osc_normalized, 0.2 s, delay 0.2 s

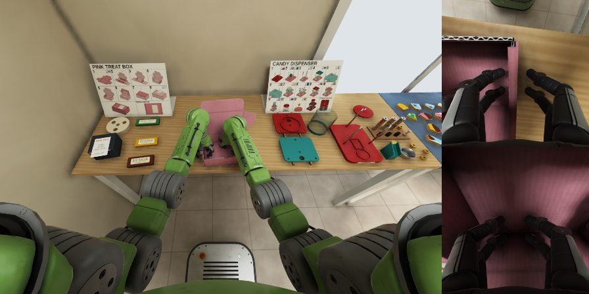R 640 -45 874, 35 4 -94, -11 99 0, 32, tips 19 -25 146, 18 23 146, -18 25 146, -18 -25 147. L 576 95 879, 0 1 -100, -11 99 1, 36, tips 19 26 146, 18 -26 146, -18 -26 146, -18 26 146. Base. Head 0 55. Camera 104 1 1607, 57 0 -82, 0 -100 0

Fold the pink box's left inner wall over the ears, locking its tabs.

[0.000, 0.000, 0.000, 0.000, 0.000, 0.000, 0.34, 0.000, 0.000, 0.000, 0.000, 0.000, 0.000, 0.000, 0.000, 0.000, 0.000, 0.000, 0.000, 0.015, -0.003, 0.200, 0.000, 0.000, 0.000, 0.55, 0.000, -0.026, -0.007, 0.000, 0.037, -0.007, 0.000, 0.037, -0.008, 0.000, -0.038, -0.006, 0.000, 0.000, 0.000, 0.000, 0.000]
